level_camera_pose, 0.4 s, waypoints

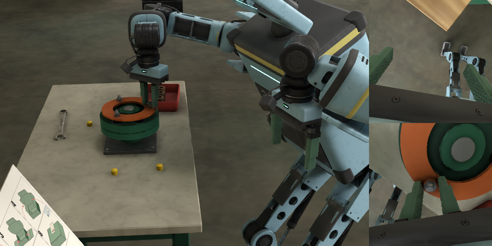R -117 682 1543, 0 100 0, -85 0 53, 25. L 216 568 1021, 0 100 0, -43 0 90, 110. Base. Camera 817, -1 44 90, 100 2 0
R471670636500600500415500553025 L554642505500600500457500590110 B500500500

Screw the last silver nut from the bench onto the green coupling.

R471670636500600500405500468025
